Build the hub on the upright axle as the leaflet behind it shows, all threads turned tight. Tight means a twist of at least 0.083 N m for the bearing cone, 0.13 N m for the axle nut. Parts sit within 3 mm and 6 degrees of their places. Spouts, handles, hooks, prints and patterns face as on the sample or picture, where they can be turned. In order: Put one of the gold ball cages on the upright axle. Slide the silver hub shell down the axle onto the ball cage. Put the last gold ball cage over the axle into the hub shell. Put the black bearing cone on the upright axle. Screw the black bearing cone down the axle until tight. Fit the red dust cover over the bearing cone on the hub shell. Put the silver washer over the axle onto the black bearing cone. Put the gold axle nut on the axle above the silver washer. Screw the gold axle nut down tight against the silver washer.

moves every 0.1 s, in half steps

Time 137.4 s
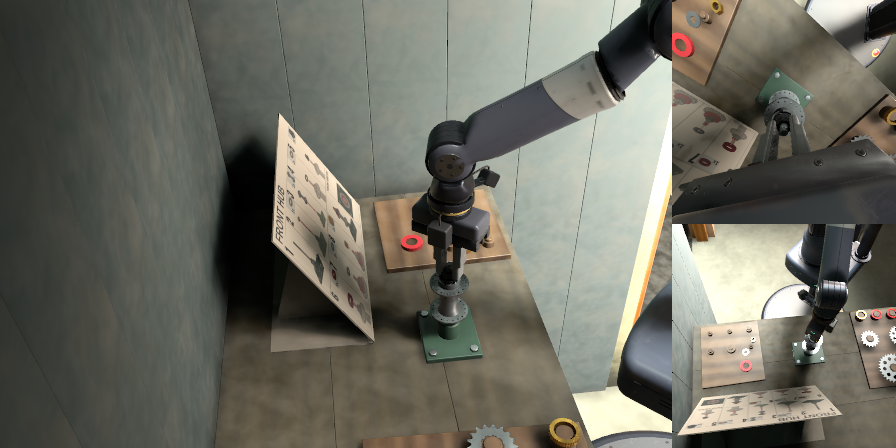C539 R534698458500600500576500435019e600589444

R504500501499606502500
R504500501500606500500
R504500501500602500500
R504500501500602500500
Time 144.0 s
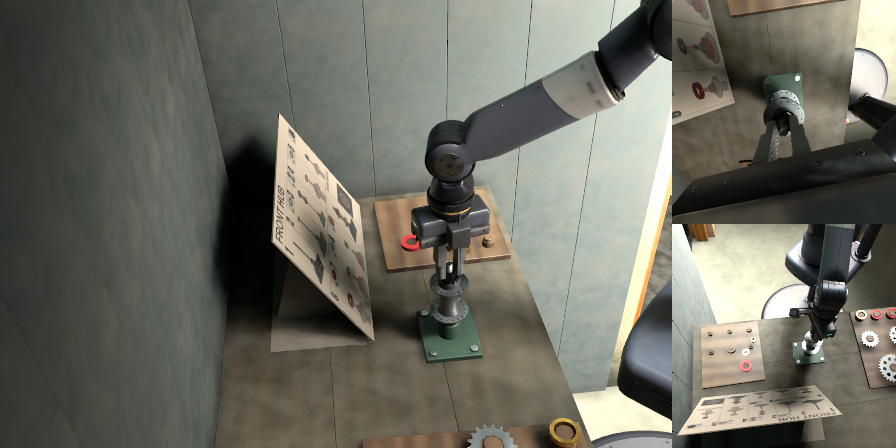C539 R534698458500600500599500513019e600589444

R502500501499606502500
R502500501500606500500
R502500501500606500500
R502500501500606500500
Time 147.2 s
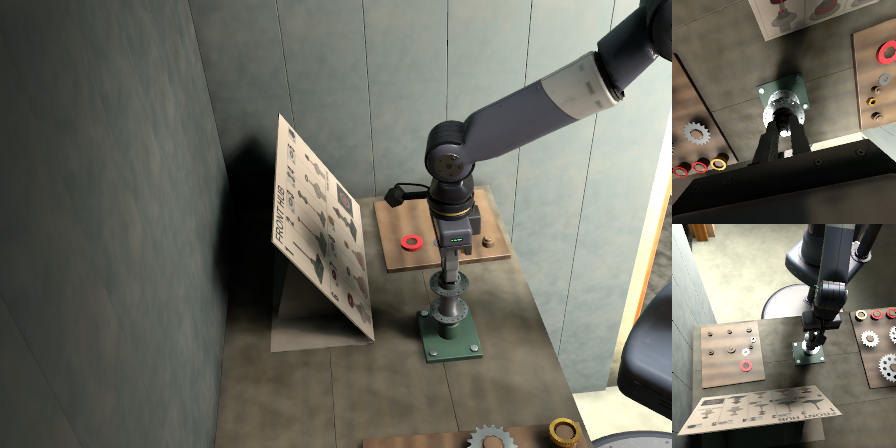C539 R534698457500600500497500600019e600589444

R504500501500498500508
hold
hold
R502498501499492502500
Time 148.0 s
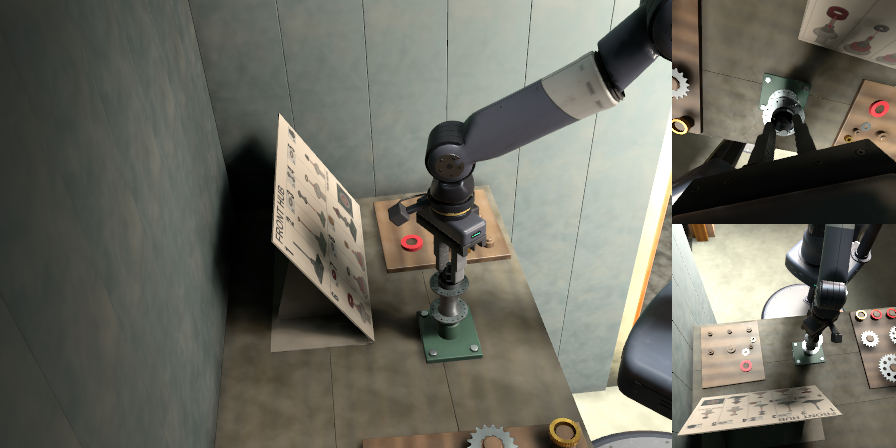C539 R534698458500600500438500579027e600589444

R502498501500394500500
R502498501500394500500
R502498501500394500500
R502500501500396500500
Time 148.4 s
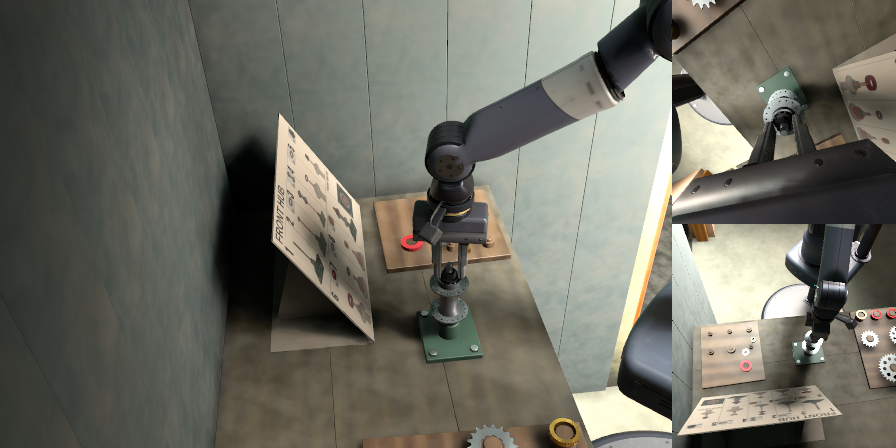C539 R534698458500600500401500510027e600589444

R502500501500394500500
R502500501500392500500
R502498501500392500500
R502498501500394500500
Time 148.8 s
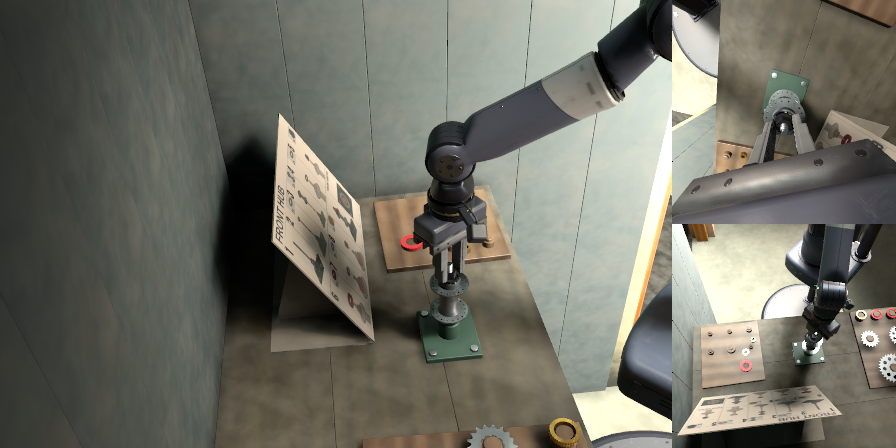C539 R534698458500600500424500435027e600589444

R502498501500394500500
R502500501500394500500
R502500501500392500500
R502498501500392500500
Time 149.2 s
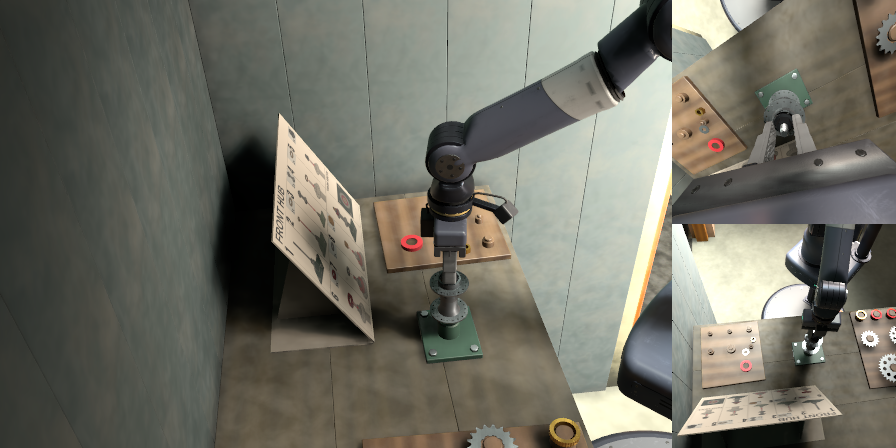C539 R534698458500600500495500400027e600589444

R502498501500394500500
R502498501500396500500
R502500501502394501500
R502500501502396501500
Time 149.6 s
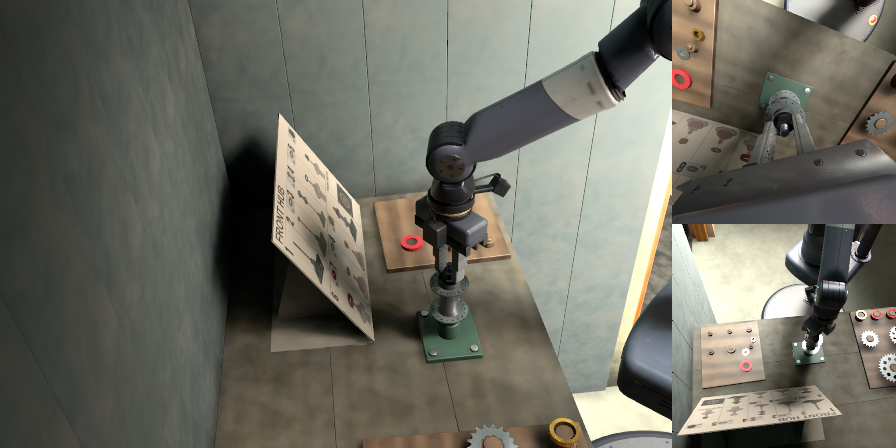C539 R534698458500600500568500427027e600589444

R502498501500396500500
R502498501500394500500
R502498501500394500500
R502498501500394500500
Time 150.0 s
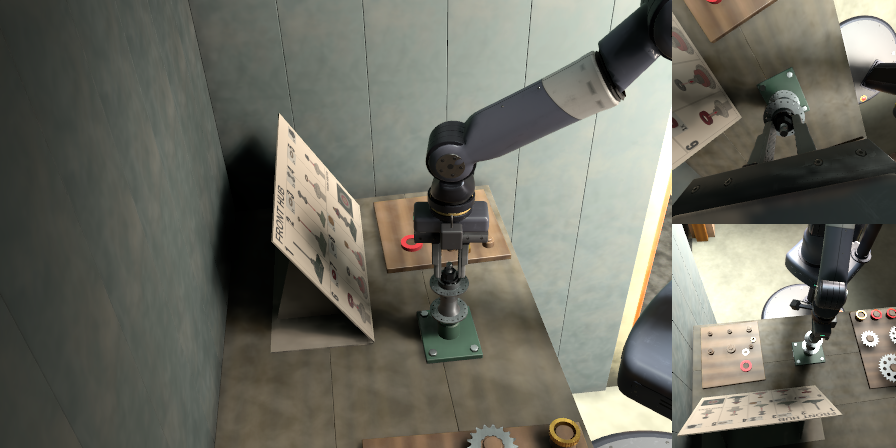C539 R534698458500600500600500499027e600589444

R502500501500396500500
R502500501502402501500
R502498501502440501500
R504498501500480500500
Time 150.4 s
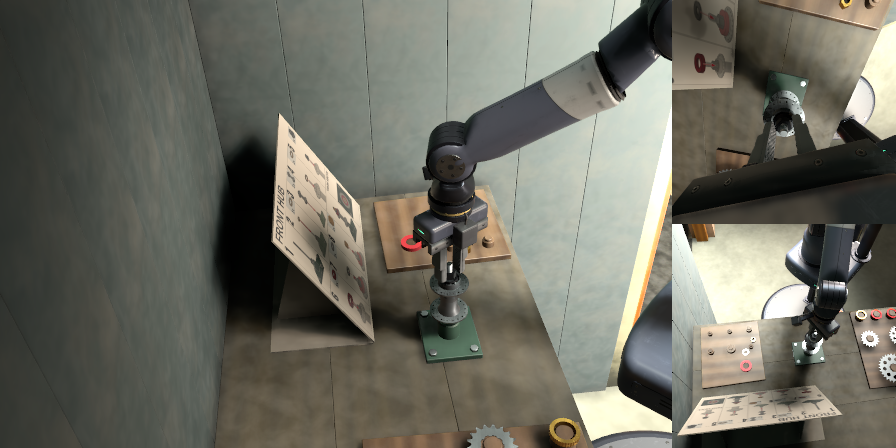C539 R534698458500600500585500553027e600589444

hold
R502498501500500500488
hold
hold
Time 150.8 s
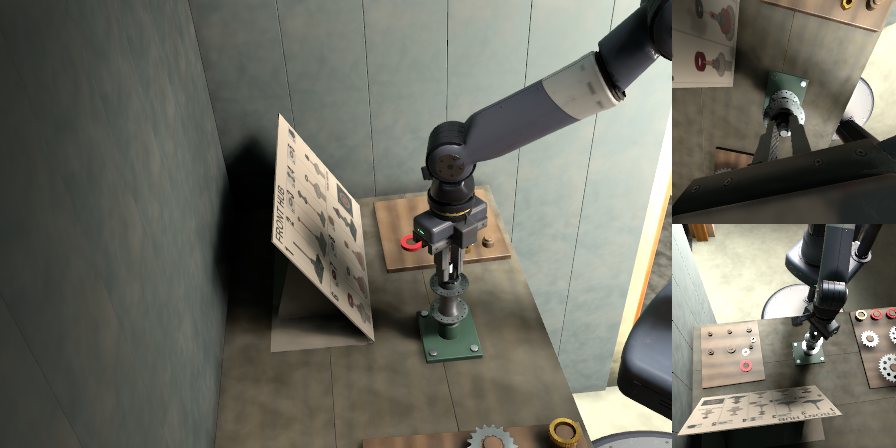C539 R534698458500600500585500553019e600589444

hold
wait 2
R502500501500544500500
R502500501500590500500
R502500501500606500500
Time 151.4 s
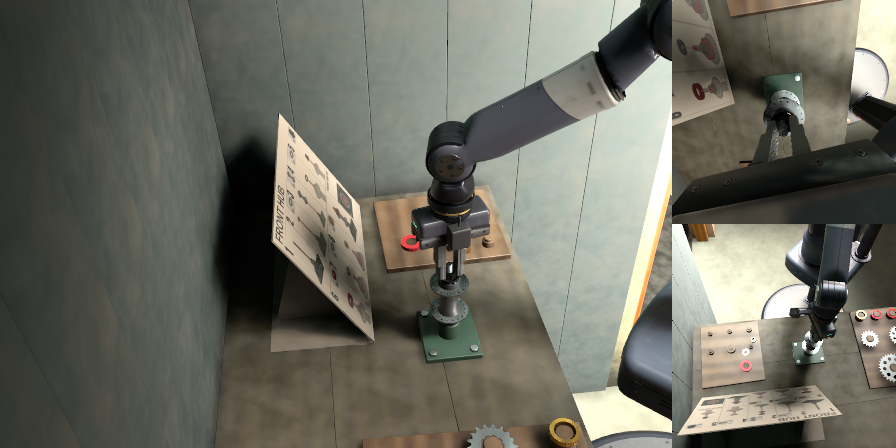C539 R534698458500600500599500512019e600589444

R502500501500606500500
R502500501499604502500
R502500501499604502500
R502500501500604500500
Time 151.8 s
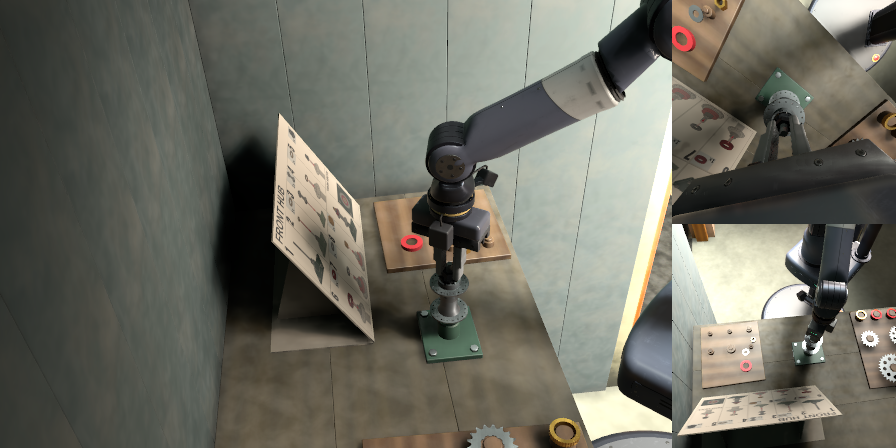C539 R534698458500600500579500438019e600589444

R502500501500608500500
R502500501499608502500
R502500501499606502500
R502500501499606502500
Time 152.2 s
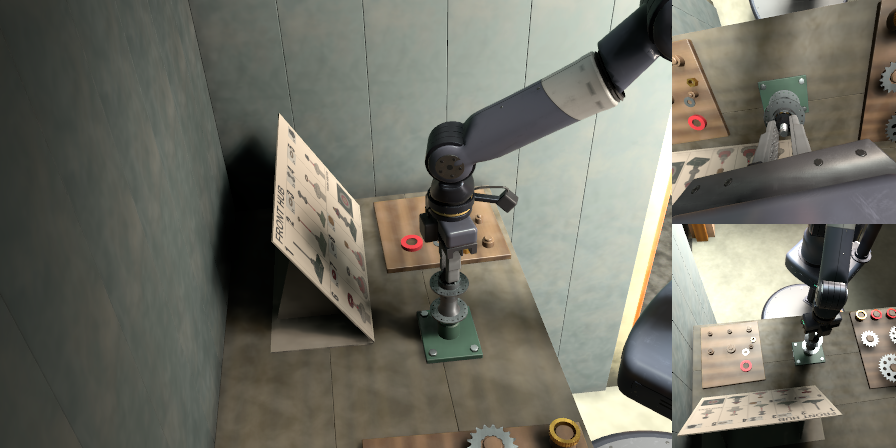C539 R534698457500600500508500400019e600589444

R502500501499604502500
R502500501499606502500
R502500501500606500500
R502500501500604500500
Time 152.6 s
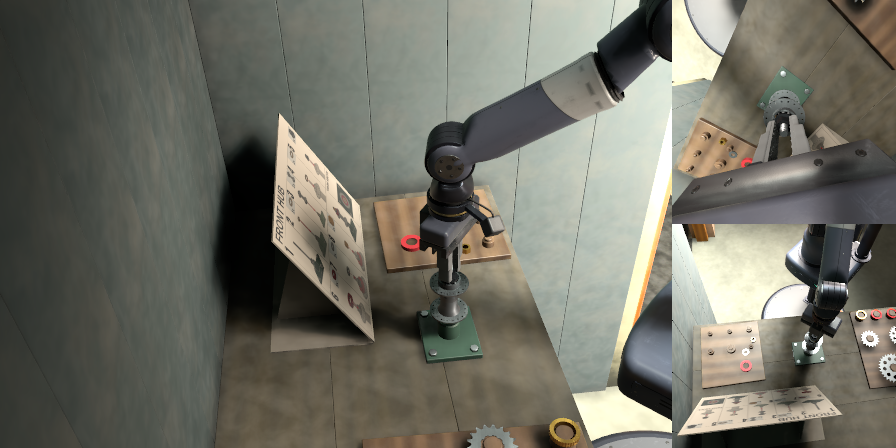C539 R534698457501600500435501424019e600589444

R502500501499604502500
R504500501499606502500
R504500501500608500500
R504500501500608500500
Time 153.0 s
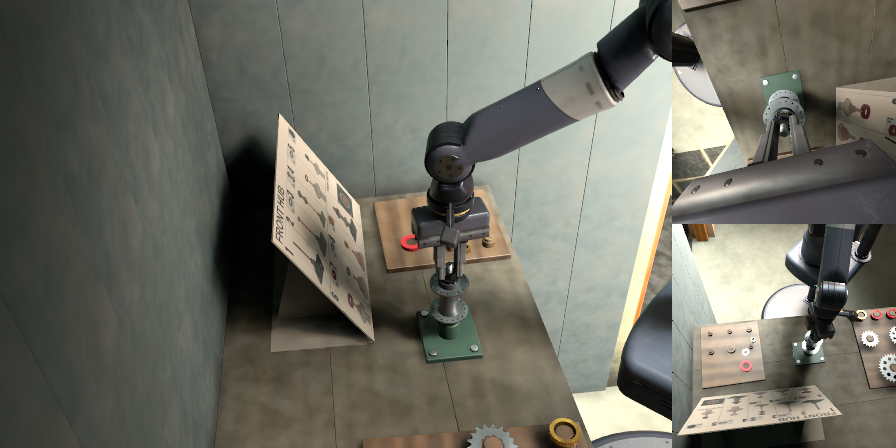C539 R534698457501600500400501495019e600589444

R504500501499604502500
R504500501499606502500
R504500501500606500500
R504500501500604500500
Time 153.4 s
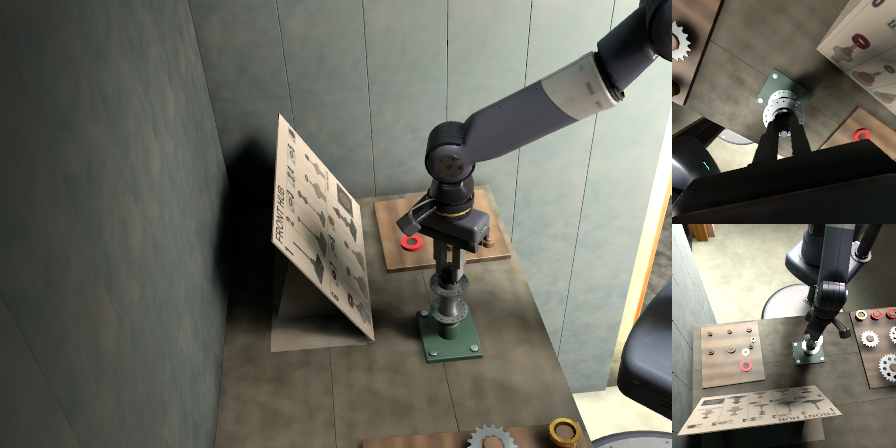C539 R534698457500600500427500568019e600589444

R504500501500606500500
R504500501500608500500
R504500501500598500500
R504500501500562500500
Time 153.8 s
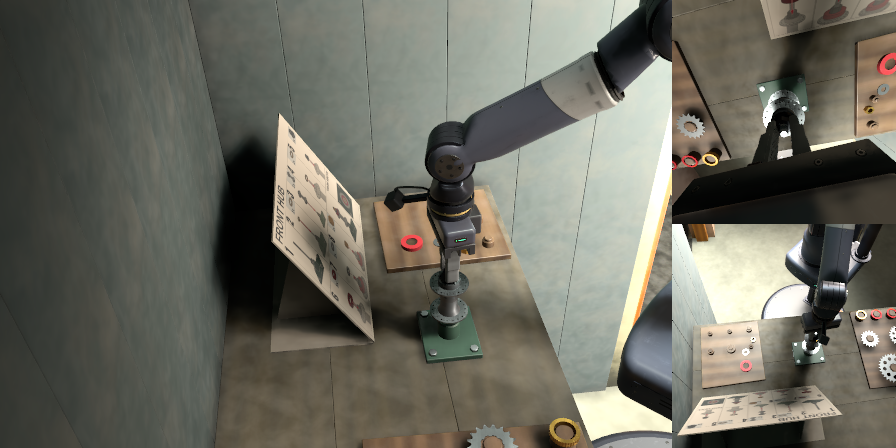C539 R534698457500600500492500600019e600589444

hold
hold
R504500501500500500500
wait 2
R504500501500498500510
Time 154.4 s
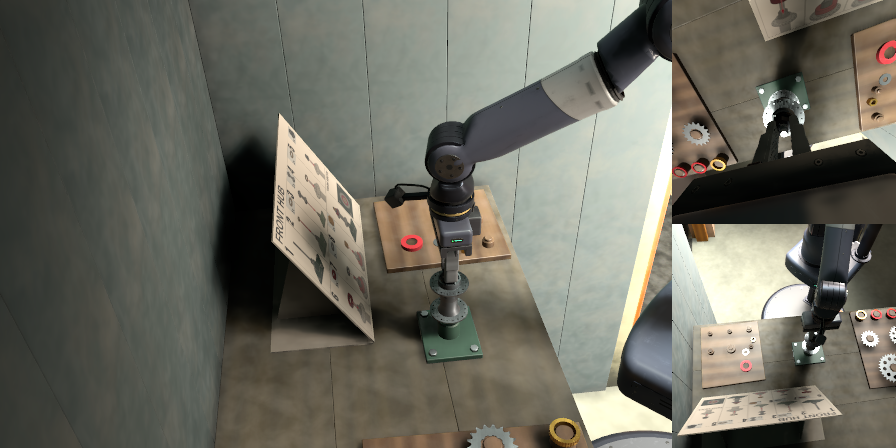C539 R534698457500600500497500600019e600589444

R504500501500498500508
hold
hold
R500498500500492500500
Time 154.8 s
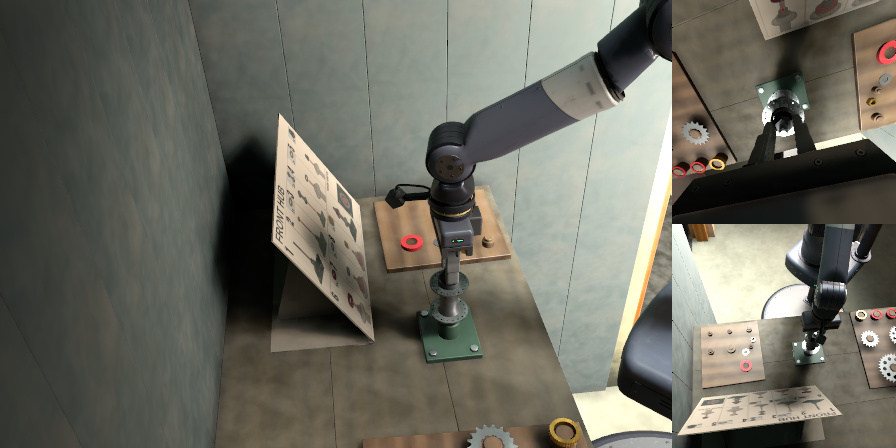C539 R534698458500600500495500600027e600589444

R500498500500456500500
R502500501500416500500
R502500501500398500500
R502498501500394500500
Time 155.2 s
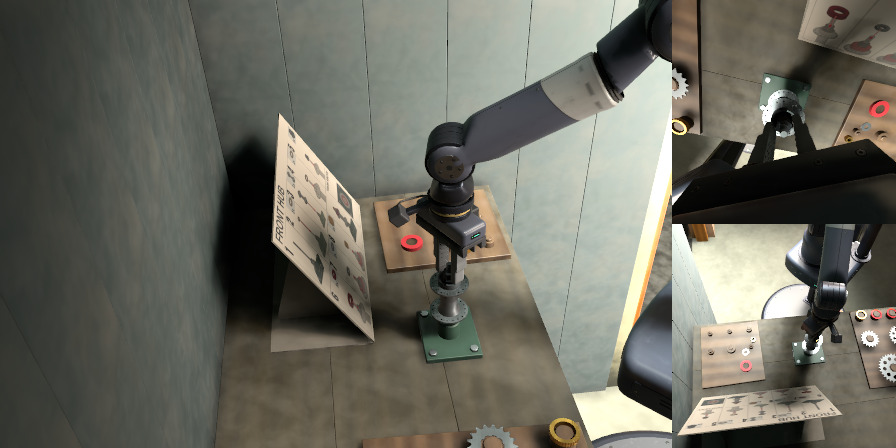C539 R534699458500600500438500578027e600589444

R502498501500394500500
R502498501500394500500
R502500501500394500500
R502500501500394500500
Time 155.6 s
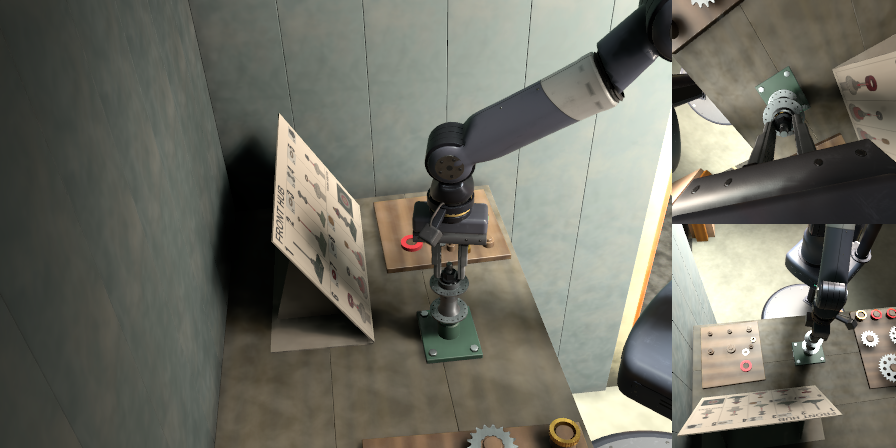C539 R534699458500600500400500509027e600589444

R502498501500394500500
R502498501500396500500
R504498501500396500500
R504500501500396500500
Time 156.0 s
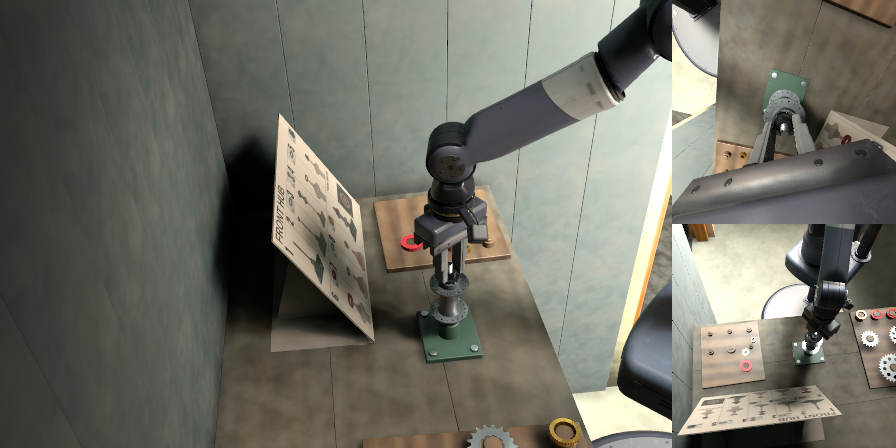C539 R534698458500600500424500435027e600589444

R502500501500396500500
R502498501501394498500
R502498501501394498500
R502498501500392500500
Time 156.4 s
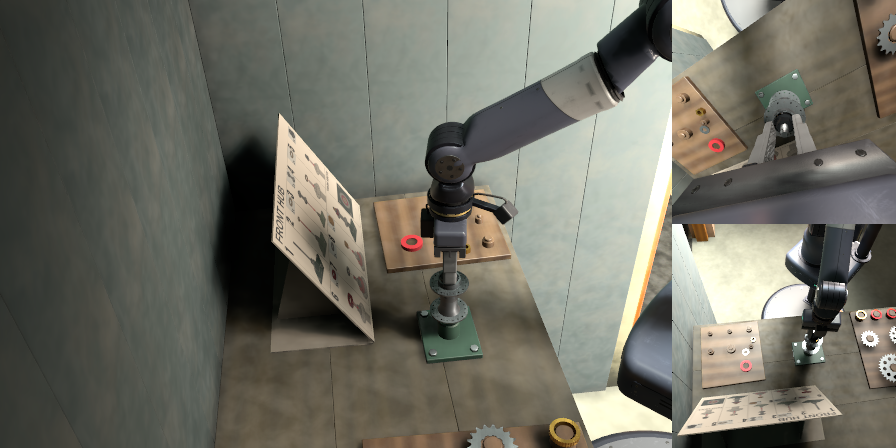C539 R534698458500600500495500400027e600589444

R502500501500394500500
R502500501500396500500
R502498501500394500500
R502498501500394500500
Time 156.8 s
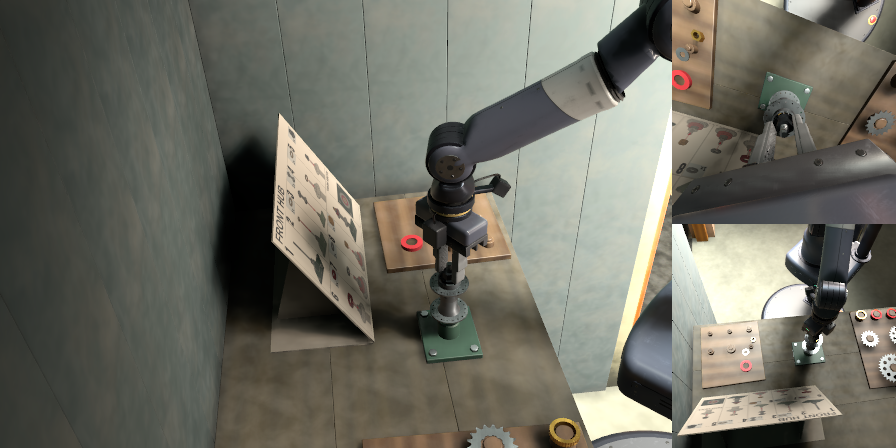C539 R534698458500600500568500427027e600589444

R502498501500394500500
R502500501500394500500
R502500501500396500500
R502498501500392500500
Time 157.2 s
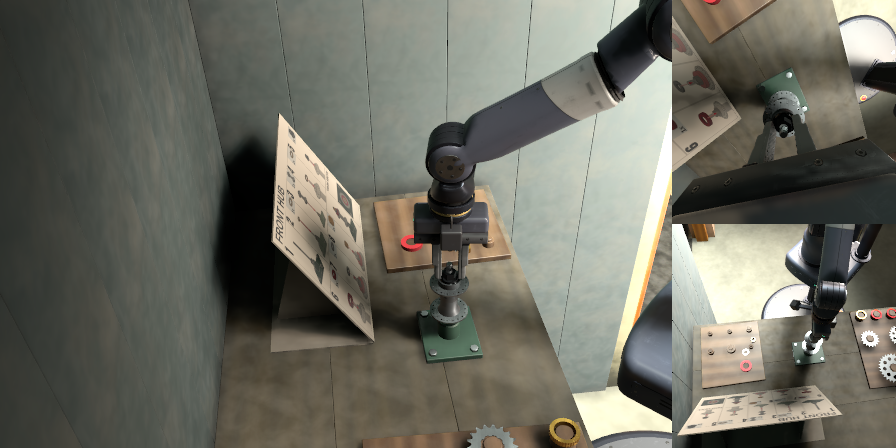C539 R534699458500600500600500499027e600589444

R502498501500394500500
R502498501500402500500
R502500501500438500500
R502500501500480500500
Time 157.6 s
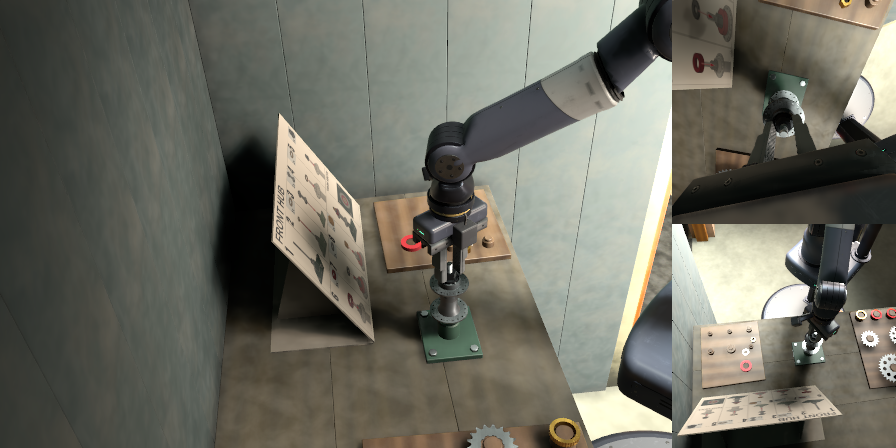C539 R534699458500600500585500553027e600589444

hold
R502498501499500502488
hold
hold
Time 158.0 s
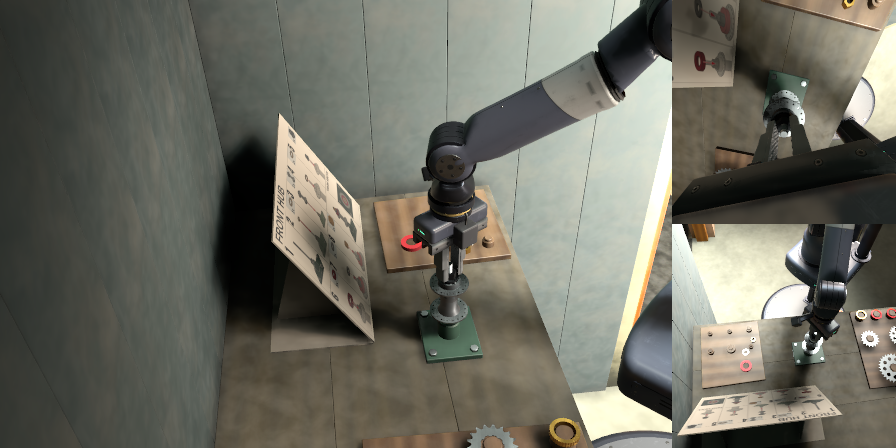C539 R534699458500600500585501553019e600589444

hold
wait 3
R504498501500546500500
R504498501500590500500
R502498501500604500500
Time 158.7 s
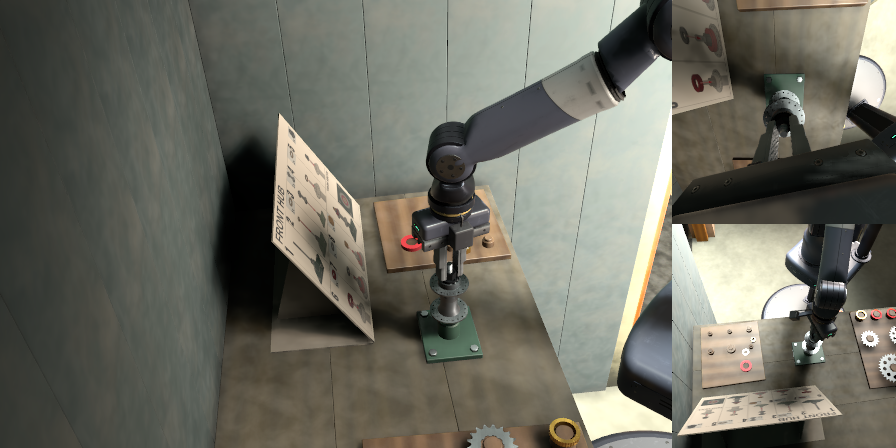C539 R534699458499600500597501523019e600589444

R502498501500606500500
R502500501500606500500
R502500501500606500500
R502500501500608500500
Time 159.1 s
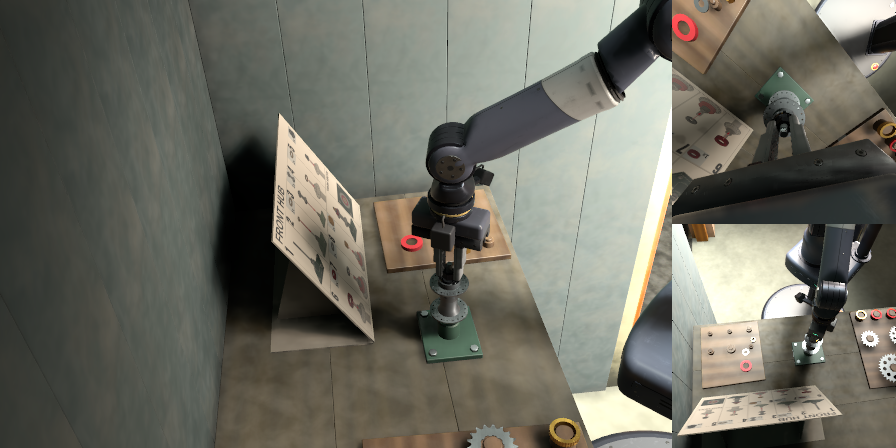C539 R534699458500600500584500445019e600589444

R502500501500604500500
R502500501500606500500
R502500501499606502500
R502500501499606502500
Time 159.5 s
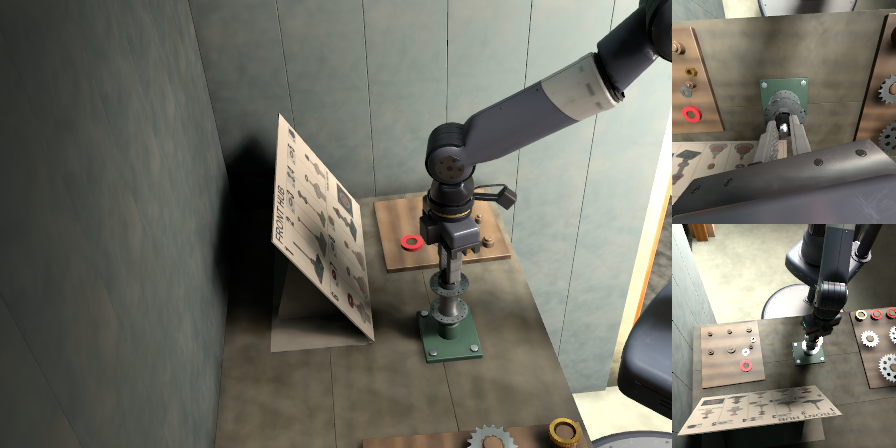C539 R534699457500600500519500402019e600589444

R502500501500606500500
R502500501500606500500
R502500501499606502500
R502500501499606502500
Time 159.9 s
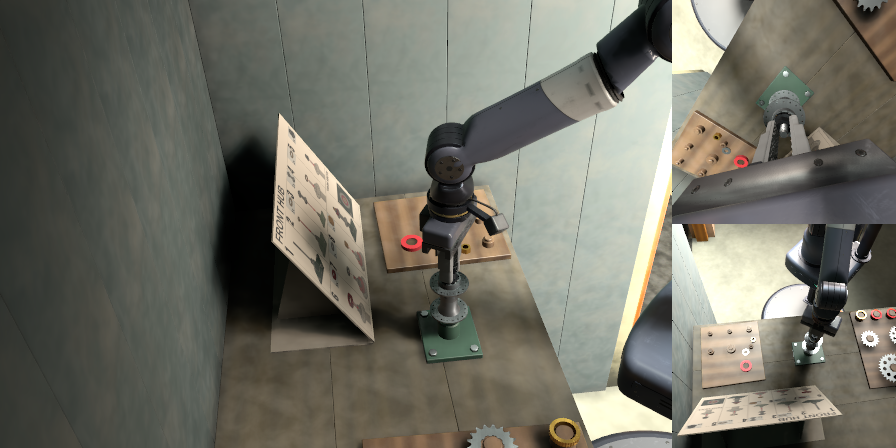C539 R534699457500600500441500419019e600589444

R502500501499604502500
R502500501499606502500
R502500501499606502500
R504500501499606502500
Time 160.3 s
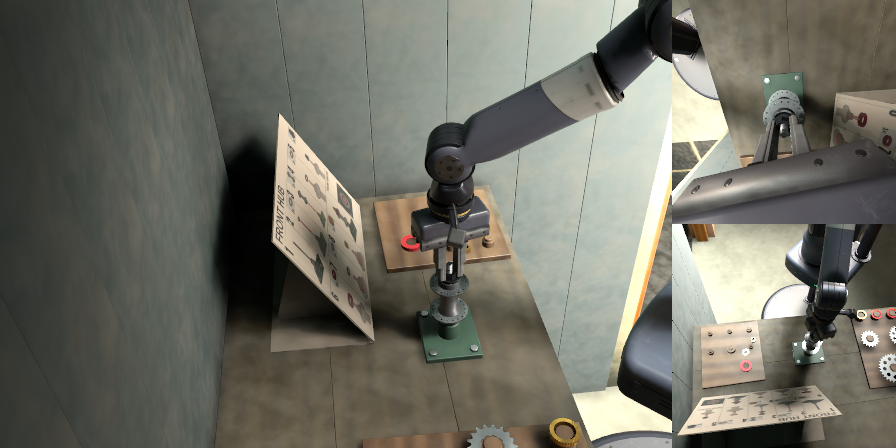C539 R534699457500600500401500485019e600589444

R504500501499608502500
R504500501500604500500
R504500501500606500500
R504500501500608500500
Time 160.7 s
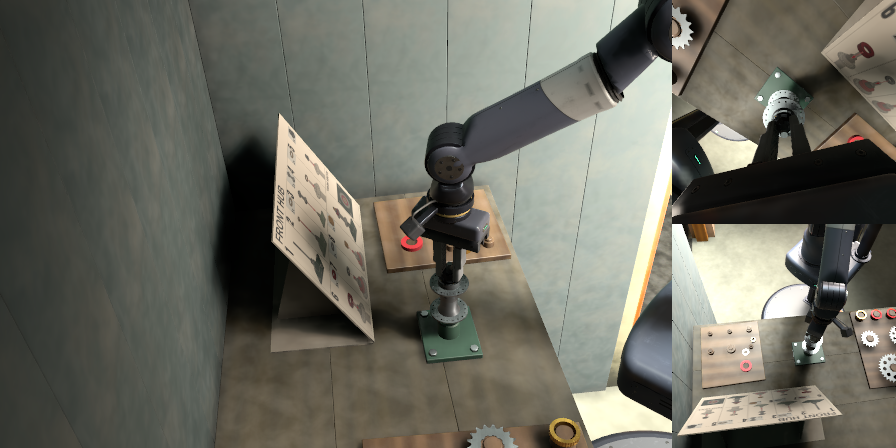C539 R534699457500600500421500561019e600589444

R504500501500606500500
R504500501499606502500
R504500501500596500500
R504500501500562500500
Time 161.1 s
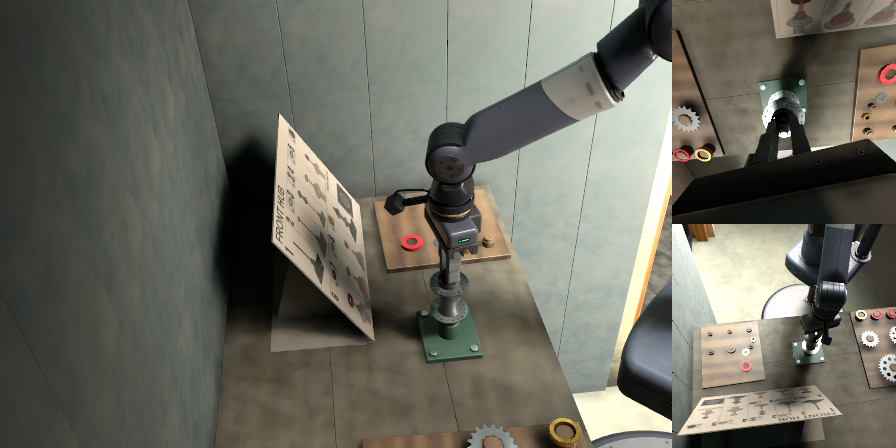C539 R534699457500600500487500599019e600589444

R504500501500522500500
R504500501500504500500
hold
R504500501500500500510
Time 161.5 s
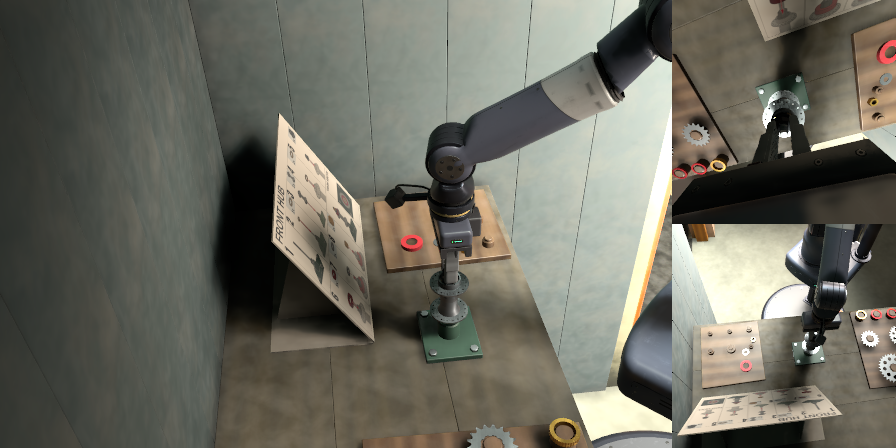C539 R534699457500600500497500600019e600589444

R504500501500500500508
hold
hold
R500498500500492500500
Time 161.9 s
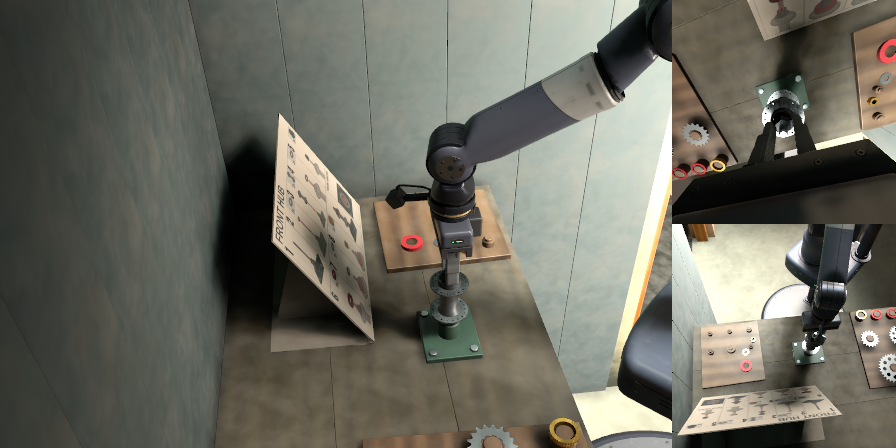C539 R534699458500600500497500600027e600589444

R500498500500454500500
R502498501500414500500
R502498501500398500500
R502498501500396500500
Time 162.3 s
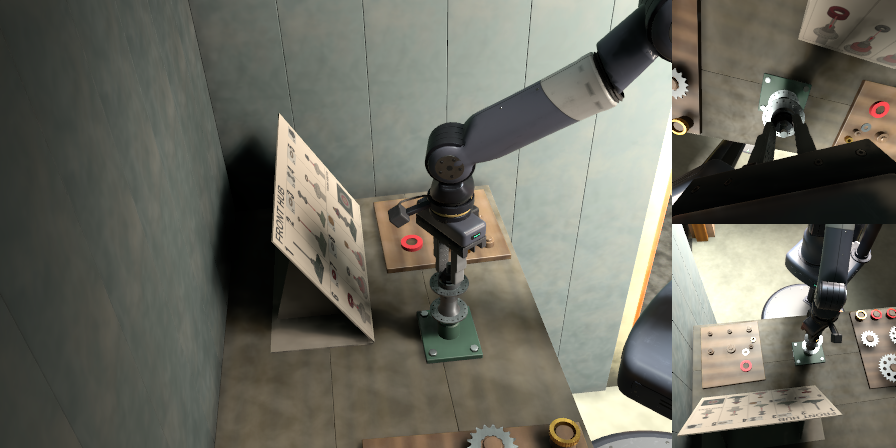C539 R534699458500600500438500578027e600589444

R502498501500396500500
R502498501500394500500
R502500501500394500500
R502500501500394500500
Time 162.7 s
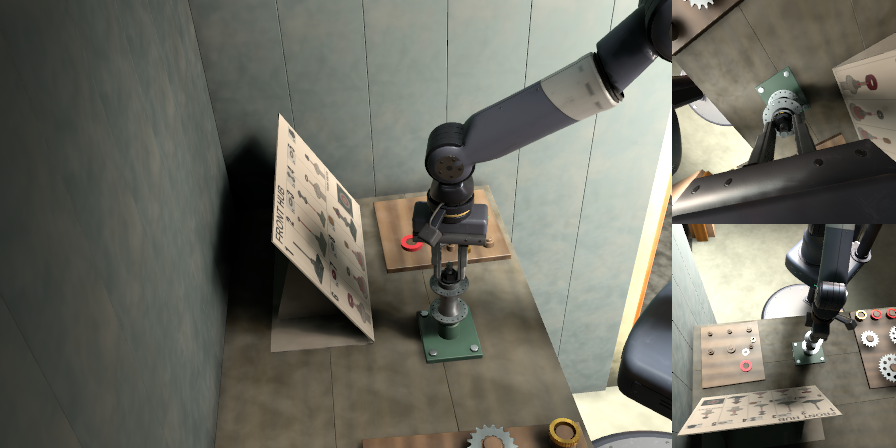C539 R534699458500600500401500510027e600589444

R504498501500394500500
R502498501500394500500
R502498501500392500500
R502498501500394500500
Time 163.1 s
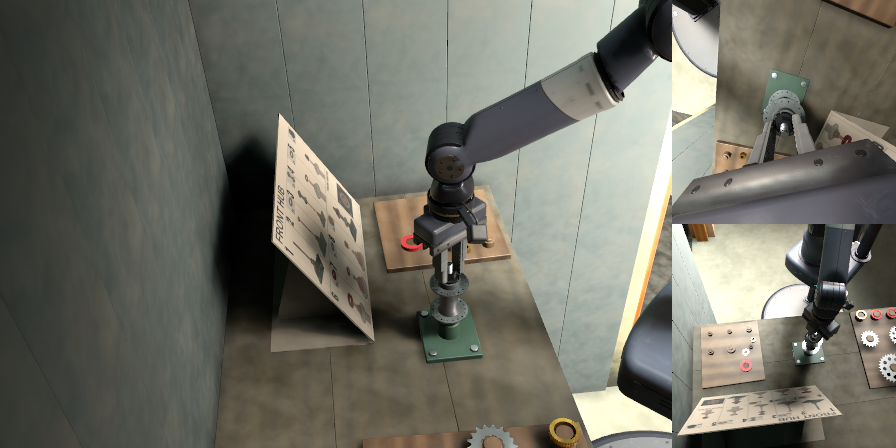C539 R534699458500600500424500435027e600589444

R502498501500396500500
R502500501500394500500
R502500501500396500500
R502498501500396500500
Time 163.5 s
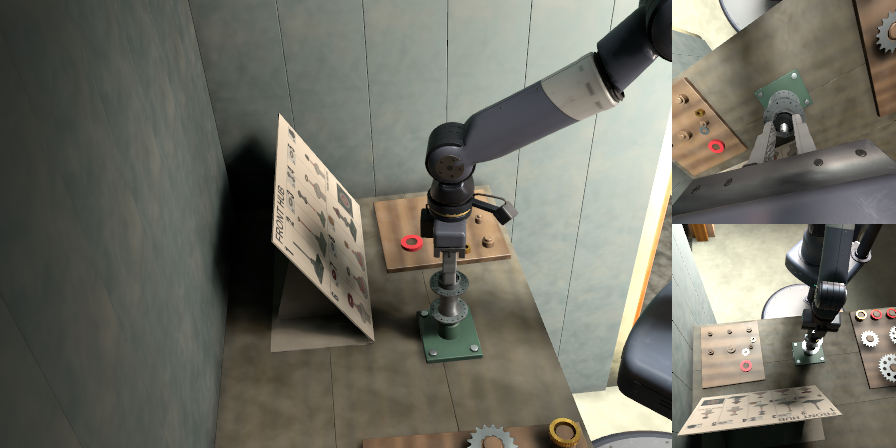C539 R534699458500600500494500400027e600589444

R502498501502394501500
R502498501502394501500
R502498501500392500500
R502498501501394498500
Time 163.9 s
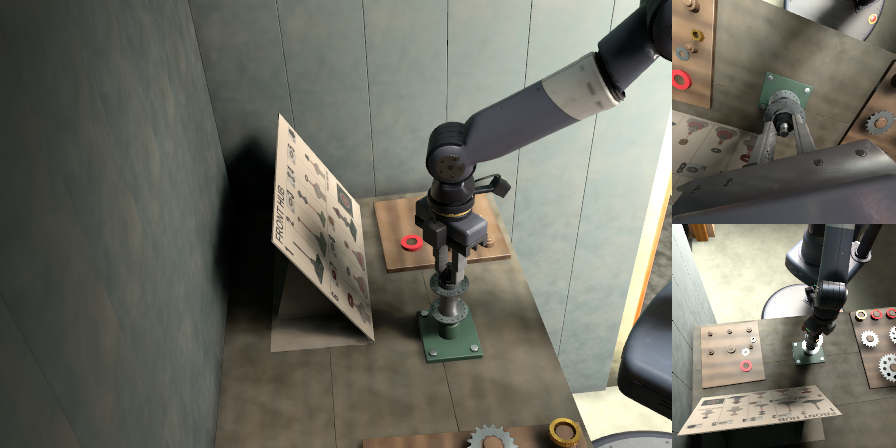C539 R534698458500600500568500427027e600589444

R502500501501394498500
R502500501500396500500
R502498501500394500500
R502498501500396500500
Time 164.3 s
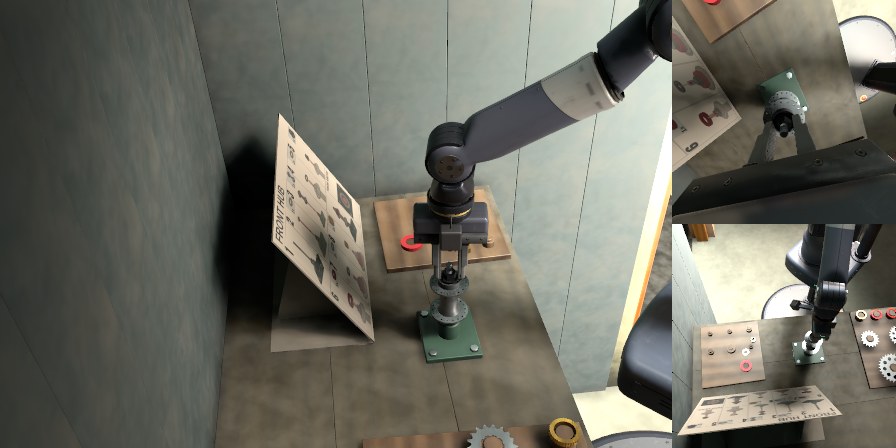C539 R534698458500600500600500498027e600589444

R502498501500394500500
R504498501500400500500
R504498501500440500500
R502500501
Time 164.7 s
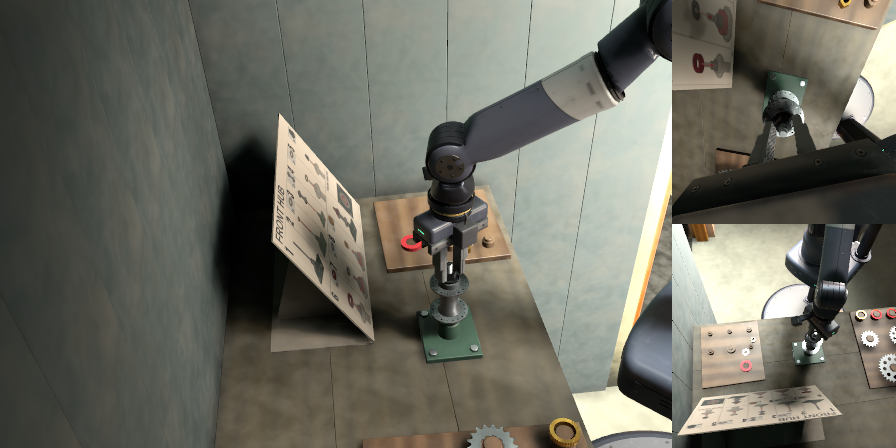C539 R534698458500600500585500553027e600589444

hold
R502498501499500502488
R502498501
hold
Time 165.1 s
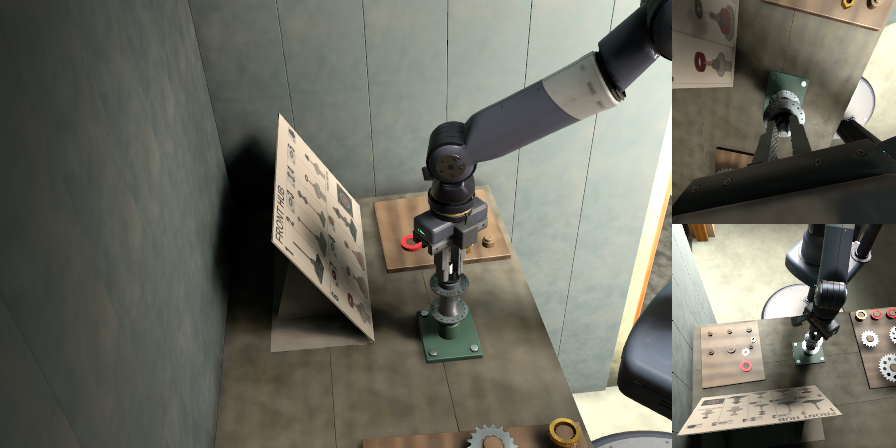C539 R534698458499600500585501553019e600589444

hold
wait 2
R502500501500542500500
R502500501500584500500
R502500501500596500500
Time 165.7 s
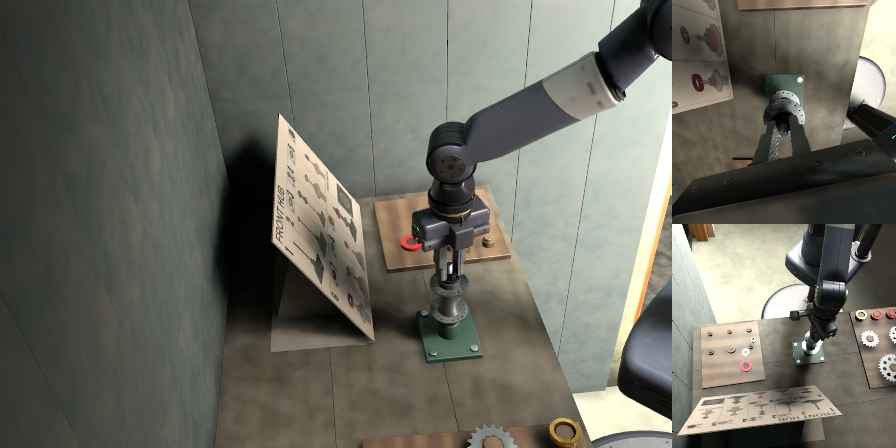C539 R534698458499600500597501524019e600589444

R502500501500598500500
R502500501500600500500
R502500501500598500500
R502500501500598500500
